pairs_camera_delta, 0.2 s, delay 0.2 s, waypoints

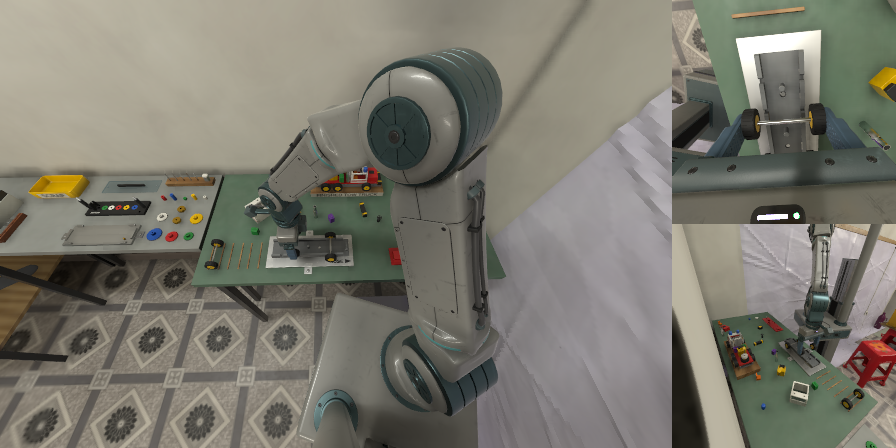R -123 51 684, -1 54 84, -3 -84 54, 87. Base. Camera 675, 1 -54 -84

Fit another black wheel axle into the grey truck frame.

position x=+2 y=+6 z=+9 rotation rx=+0.2 ry=-0.1 rz=+0.3 grip=-10 | base forward=+0 left=+0 turn_left=+0.0
